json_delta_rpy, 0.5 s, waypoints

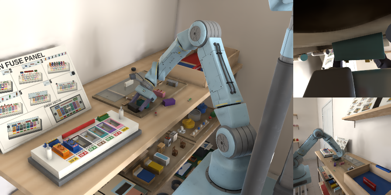R 554 -39 26, 17 76 -63, -98 22 0, 55. Base. Camera -158 892 677, 50 -73 -47, -81 -59 5

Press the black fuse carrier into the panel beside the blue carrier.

{"arm": {"position": {"x": -0.7, "y": 0.7, "z": 27.0}, "rotation": {"roll": 0.0, "pitch": 0.0, "yaw": -0.1}, "grip": 0.63}, "base": {"forward": 0.0, "left": 0.1, "turn_left": 0.0}}
